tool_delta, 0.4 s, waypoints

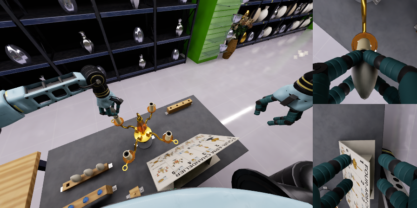R 422 336 223, 0 100 0, 44 0 -90, 33, tips 18 -25 131, 19 24 131, -19 24 131, -19 -24 131. L -227 453 323, 1 100 0, -35 0 -94, 0, tips 19 5 129, 19 -9 130, -19 -15 130, -19 14 131. Base. Head -10 50. Camera 736, 0 77 64, 100 0 0

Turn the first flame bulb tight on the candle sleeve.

R500500500500500500501t500500500i500501500m500500500r500501500 L500500499500500526500t499491495i500516491m500517492r500481491 B500500500
